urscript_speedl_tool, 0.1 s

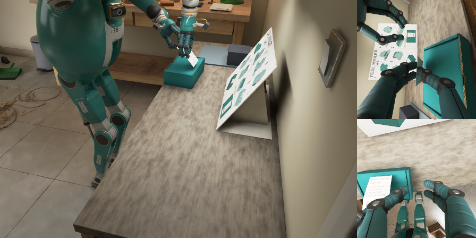R 44 403 1064, -1 100 2, -35 1 -94, 30, tips 0 -24 145, 12 23 147, -12 23 147. L 18 425 1205, 55 45 -70, -49 86 17, 0, tips 0 7 144, 12 -5 146, -12 -5 146. Base. Camera 1383, 1 57 82, 100 -2 0

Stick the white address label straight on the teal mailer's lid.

speedl(in_tool([-0.008, -0.132, 0.002, 0.00, 0.00, -0.04]), a=5) # right
rq_move(195) # right
set_thumb([0.000, 0.000, 0.000]) # right
set_index([0.000, 0.000, 0.000]) # right
set_middle([0.000, 0.000, 0.000]) # right
speedl(in_tool([-0.013, 0.053, 0.027, -0.09, -0.01, -0.06]), a=5) # left
rq_move(254) # left
set_thumb([0.000, 0.000, 0.000]) # left
set_index([0.000, 0.000, 0.000]) # left
set_middle([0.000, 0.000, 0.000]) # left
set_base([0.000, 0.000, 0.00])
